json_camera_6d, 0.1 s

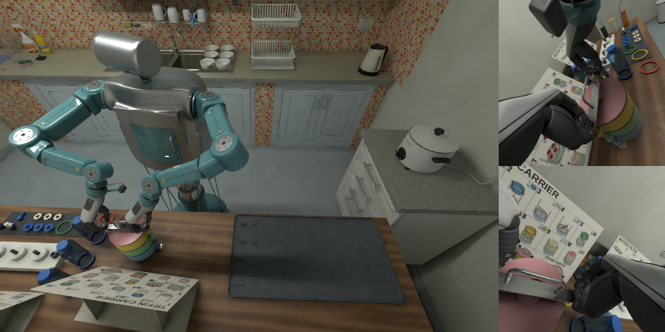R -557 225 856, 1 67 74, -46 66 -59, 17, tips 9 31 124, 22 61 125, 4 65 125. L -401 225 855, 1 67 75, 78 -48 41, 16, tips 22 -32 124, 21 -66 126, 4 -61 125. Base. Camera 991, 0 -67 -74
{"right": {"position": [-0.557, 0.225, 0.856], "rotation": [0.889, 0.336, -0.312, -0.459, 0.663, -0.591], "gripper": 0.017, "thumb": [0.009, 0.031, 0.124], "index": [0.022, 0.061, 0.125], "middle": [0.004, 0.065, 0.125]}, "left": {"position": [-0.401, 0.225, 0.855], "rotation": [-0.631, -0.572, 0.524, 0.776, -0.478, 0.413], "gripper": 0.016, "thumb": [0.022, -0.032, 0.124], "index": [0.021, -0.066, 0.126], "middle": [0.004, -0.061, 0.125]}, "base": [0.000, 0.000, 0.000]}

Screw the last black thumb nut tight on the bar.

{"right": {"position": [-0.560, 0.224, 0.854], "rotation": [0.808, 0.436, -0.396, -0.589, 0.599, -0.542], "gripper": 0.002, "thumb": [0.020, 0.055, 0.115], "index": [0.020, 0.050, 0.121], "middle": [0.004, 0.056, 0.122]}, "left": {"position": [-0.402, 0.223, 0.854], "rotation": [-0.500, -0.646, 0.577, 0.866, -0.377, 0.329], "gripper": 0.001, "thumb": [0.013, -0.051, 0.117], "index": [0.020, -0.047, 0.119], "middle": [0.005, -0.056, 0.123]}, "base": [0.000, 0.000, 0.000]}
